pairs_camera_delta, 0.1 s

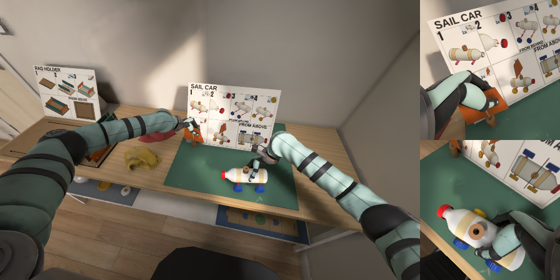R 161 147 640, -40 90 19, 5 -18 98, 46, tips 14 11 104, 21 70 106, 4 69 105. L -58 -34 743, 51 64 57, -19 73 -65, 0, tips 13 -33 104, 20 -42 105, 6 -43 105. Base. Head 11 42. Camera 642, -2 -67 -75

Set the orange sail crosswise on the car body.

R: position x=+1 y=+4 z=+5 rotation rx=-0.1 ry=-0.2 rz=+0.0 grip=-15 thumb thumb_x=+2 thumb_y=+37 thumb_z=-12 index index_x=-2 index_y=-20 index_z=-3 middle middle_x=+0 middle_y=-18 middle_z=-5 | L: position x=+0 y=+0 z=+0 thumb thumb_x=+2 thumb_y=-13 thumb_z=-5 index index_x=-2 index_y=+7 index_z=-3 middle middle_x=-1 middle_y=+6 middle_z=-3 | base forward=+0 left=+0 turn_left=+0.0
